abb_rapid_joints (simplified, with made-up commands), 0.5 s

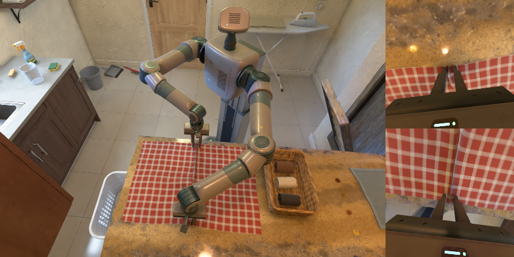R joints 98 -9 -100 96 -83 77 57, 445 189 14, 0 0 -100, 72 -69 0, 25. L joints 94 45 -102 58 -83 84 -122, 732 490 14, 0 0 -100, 73 -69 0, 21. Torso joints 845. Camera 903 728 1013, -40 -50 -77, -77 63 -1
T_ROB_R: MoveAbsJ [98.1,-8.8,-100.5,96.1,-83.4,77.5,57.2], v10, fine, tool0;
T_ROB_R: g_MoveTo 24.5;
T_ROB_L: MoveAbsJ [94.3,45.5,-102.2,57.6,-82.8,83.8,-121.8], v10, fine, tool0;
T_ROB_L: g_MoveTo 21.3;
Set_torso [844.8];

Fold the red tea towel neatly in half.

T_ROB_R: MoveAbsJ [98.1,-8.5,-100.5,97.1,-83.6,77.3,57.8], v10, fine, tool0;
T_ROB_R: g_MoveTo 4.4;
T_ROB_L: MoveAbsJ [94.1,46.1,-102.3,59.5,-83.0,83.2,-120.8], v20, fine, tool0;
T_ROB_L: g_MoveTo 3.3;
